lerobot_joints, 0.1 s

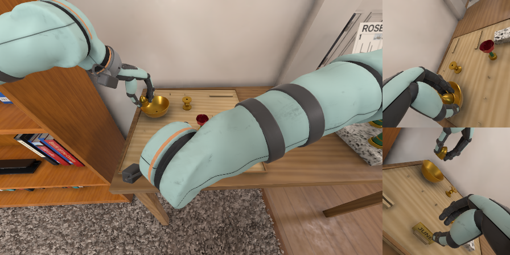R joints 133 41 -89 123 96 -111 150, 524 22 67, 17 -1 -99, 99 -1 17, 22, tips 12 22 105, 20 57 105, 6 57 105. L joints 116 71 -68 103 109 -77 51, 637 131 129, 0 0 -100, -84 55 0, 18, tips 12 -23 104, 20 -52 105, 6 -54 105. Torso joints 44. Base. Head 0 21. Camera 320 1 368, 67 0 -74, 0 -100 0
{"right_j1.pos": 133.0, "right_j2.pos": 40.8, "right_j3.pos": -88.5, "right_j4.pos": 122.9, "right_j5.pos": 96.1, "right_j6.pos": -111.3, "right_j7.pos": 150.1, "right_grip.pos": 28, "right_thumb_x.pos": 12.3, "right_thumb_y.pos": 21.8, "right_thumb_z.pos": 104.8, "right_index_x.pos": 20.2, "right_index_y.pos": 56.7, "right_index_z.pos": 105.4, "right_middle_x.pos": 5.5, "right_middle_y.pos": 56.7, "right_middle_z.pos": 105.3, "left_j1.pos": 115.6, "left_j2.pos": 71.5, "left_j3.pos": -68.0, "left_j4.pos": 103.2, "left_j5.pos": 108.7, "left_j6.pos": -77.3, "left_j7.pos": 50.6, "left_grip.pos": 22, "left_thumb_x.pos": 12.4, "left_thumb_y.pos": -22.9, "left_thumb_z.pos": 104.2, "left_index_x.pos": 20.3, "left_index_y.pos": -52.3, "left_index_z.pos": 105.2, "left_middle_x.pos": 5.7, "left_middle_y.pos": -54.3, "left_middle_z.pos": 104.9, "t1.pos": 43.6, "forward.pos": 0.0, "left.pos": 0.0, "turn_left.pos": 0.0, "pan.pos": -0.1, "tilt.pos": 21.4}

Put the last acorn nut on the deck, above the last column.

{"right_j1.pos": 132.7, "right_j2.pos": 40.8, "right_j3.pos": -88.6, "right_j4.pos": 123.1, "right_j5.pos": 95.3, "right_j6.pos": -111.4, "right_j7.pos": 150.4, "right_grip.pos": 27, "right_thumb_x.pos": 12.5, "right_thumb_y.pos": 21.8, "right_thumb_z.pos": 104.8, "right_index_x.pos": 19.9, "right_index_y.pos": 56.4, "right_index_z.pos": 106.1, "right_middle_x.pos": 5.5, "right_middle_y.pos": 56.7, "right_middle_z.pos": 105.0, "left_j1.pos": 115.6, "left_j2.pos": 71.5, "left_j3.pos": -68.1, "left_j4.pos": 103.0, "left_j5.pos": 108.9, "left_j6.pos": -77.5, "left_j7.pos": 50.6, "left_grip.pos": 4, "left_thumb_x.pos": 13.5, "left_thumb_y.pos": -34.9, "left_thumb_z.pos": 100.5, "left_index_x.pos": 19.2, "left_index_y.pos": -46.4, "left_index_z.pos": 103.6, "left_middle_x.pos": 5.4, "left_middle_y.pos": -48.3, "left_middle_z.pos": 102.9, "t1.pos": 43.6, "forward.pos": 0.0, "left.pos": 0.0, "turn_left.pos": 0.0, "pan.pos": 0.0, "tilt.pos": 21.5}
